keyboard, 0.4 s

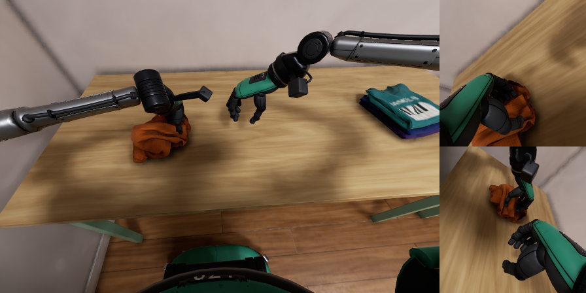R 74 326 342, 0 100 0, -95 0 30, 32, tips 15 23 124, 21 70 125, 4 70 126, -12 71 122, -28 72 110. L -125 387 373, 0 100 -1, 13 -1 -99, 40, tips 15 -19 124, 21 -74 126, 4 -74 125, -13 -75 122, -27 -77 109. Base. Camera 467, 1 81 59, 100 -1 0

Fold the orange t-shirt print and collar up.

L> a2 f23 w5
